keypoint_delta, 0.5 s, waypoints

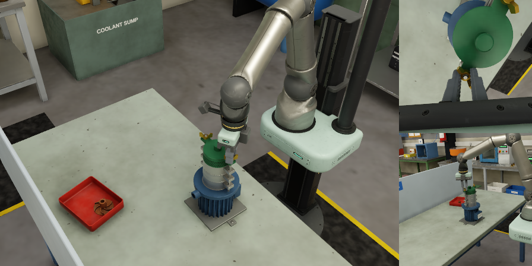R 93 842 850, 0 100 0, 39 0 92, 15. Base. Camera 1117, 0 66 75, 100 -1 0

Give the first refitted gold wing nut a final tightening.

R500500500493500480508500520 B500500500
